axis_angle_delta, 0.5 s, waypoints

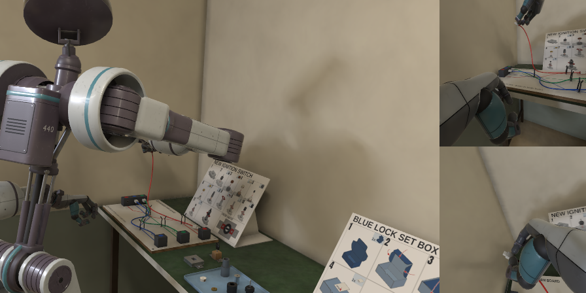R 766 150 1085, 48 58 -65, 79 -61 4, 1, tips 25 42 134, 27 70 136, 9 56 78. L 467 249 810, 27 -50 -82, -96 -10 -26, 10, tips 24 -37 134, 26 -79 136, 9 -54 93. Base. Camera -975 -980 1481, 90 41 -17, 42 -91 6

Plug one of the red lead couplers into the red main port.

right position: 0.6 1.2 -1.3; rotation: -0.51 -0.69 -0.52 0.6; gripper: 0.0; thumb: 0.3 1.0 -0.5; index: 0.1 -0.7 -0.4; middle: 0.0 0.0 0.0
left position: 0.0 0.0 0.0; rotation: -0.13 -0.95 -0.28 0.1; thumb: -0.1 0.0 0.0; index: -0.1 0.0 0.0; middle: 0.0 0.0 0.0
base: 0.0 0.0 0.0
